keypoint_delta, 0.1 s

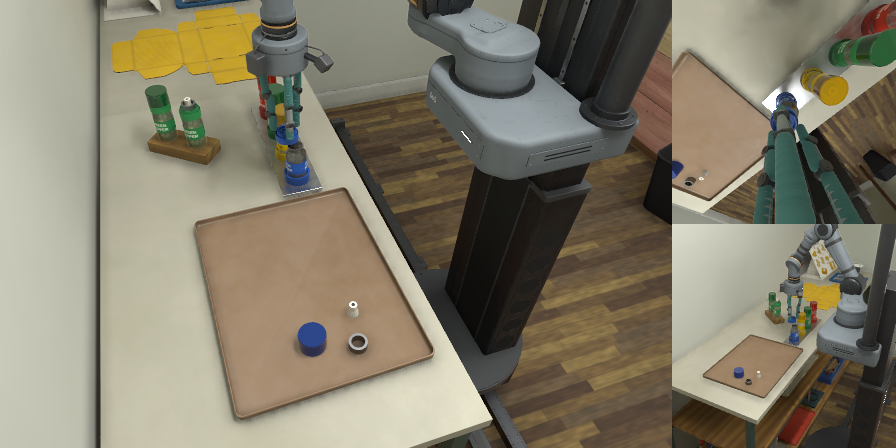R -103 610 880, -1 100 0, -31 -1 95, 39. Base. Camera 766, 0 71 70, 100 0 0

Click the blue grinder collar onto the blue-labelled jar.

R512511508490500536514500464 B500500500
